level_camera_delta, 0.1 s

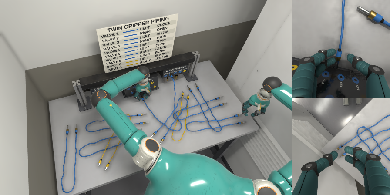R 565 920 557, 2 100 -1, -93 3 36, 15, tips 0 -17 146, 12 15 146, -12 15 146. L 0 1088 770, 0 100 0, -85 0 -52, 25, tips 0 22 146, 12 -21 147, -12 -21 147. Base. Camera 1128, 2 82 58, 100 -2 0

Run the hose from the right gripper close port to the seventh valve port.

R500500500500500500501t500500500i500500500m500500500 L500501501500500500501t500500500i500500500m500500500 B500500500
